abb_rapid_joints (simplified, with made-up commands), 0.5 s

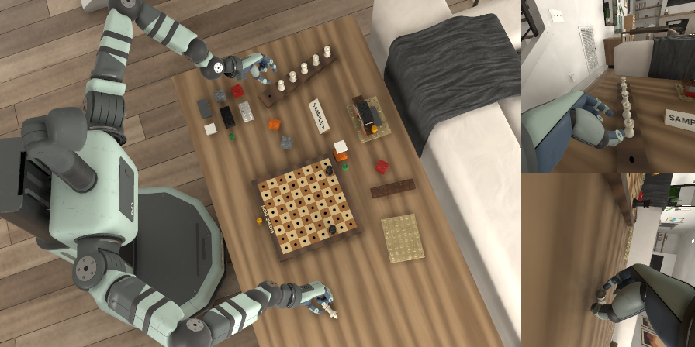R joints 108 40 33 98 9 35 -100, 611 -290 15, 43 -51 -74, 76 65 0, 18, tips 13 18 104, 13 61 105, 5 37 63, -8 34 55. L joints 146 75 7 120 18 43 2, 507 398 77, 59 -33 -74, -50 -87 -1, 18, tips 13 -18 104, 13 -60 106, 6 -37 63, -9 -34 55. Torso joints 587. Base. Camera 595 -526 1868, -7 32 -94, 99 -5 -9
T_ROB_R: MoveAbsJ [108.1,40.0,32.6,97.6,9.3,34.9,-99.7], v10, fine, tool0;
T_ROB_R: g_MoveTo 17.8;
T_ROB_R: Set_thumb [12.6,18.3,104.4];
T_ROB_R: Set_index [12.8,60.9,105.0];
T_ROB_R: Set_middle [5.2,36.6,62.5];
T_ROB_R: Set_ring [-8.3,33.7,55.4];
T_ROB_L: MoveAbsJ [145.6,74.8,6.6,120.5,17.8,43.2,2.2], v10, fine, tool0;
T_ROB_L: g_MoveTo 17.9;
T_ROB_L: Set_thumb [12.8,-18.2,104.4];
T_ROB_L: Set_index [12.9,-60.5,105.7];
T_ROB_L: Set_middle [5.6,-36.7,62.7];
T_ROB_L: Set_ring [-8.8,-33.8,55.2];
Set_torso [587.2];
Set_base [0.0,0.0,0.0];

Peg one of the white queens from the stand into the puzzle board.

T_ROB_R: g_MoveTo 6.7;
T_ROB_R: Set_thumb [12.7,26.5,104.4];
T_ROB_R: Set_index [12.9,53.7,105.1];
T_ROB_R: Set_middle [5.2,36.6,62.2];
T_ROB_R: Set_ring [-8.3,33.8,55.3];
T_ROB_L: g_MoveTo 17.7;
T_ROB_L: Set_thumb [13.1,-17.6,104.5];
T_ROB_L: Set_index [12.8,-60.3,105.7];
T_ROB_L: Set_middle [5.6,-36.4,62.3];
T_ROB_L: Set_ring [-8.8,-33.8,55.3];
Set_base [-0.3,0.2,0.0];
